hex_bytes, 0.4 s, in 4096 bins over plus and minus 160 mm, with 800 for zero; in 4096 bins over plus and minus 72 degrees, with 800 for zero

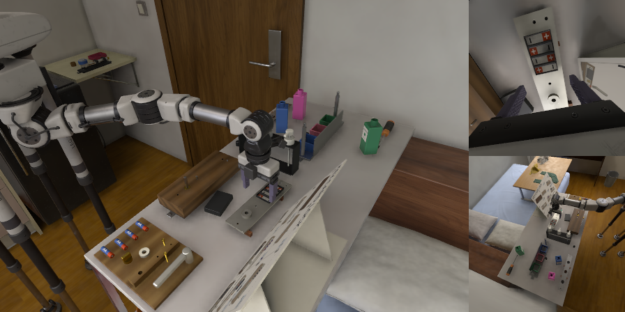R 28 620 671, -1 100 1, 75 1 -66, 87. Base. Camera 679, -4 59 81, 100 7 0

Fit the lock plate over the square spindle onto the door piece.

7F980288D7FC7FB7FC359800800800
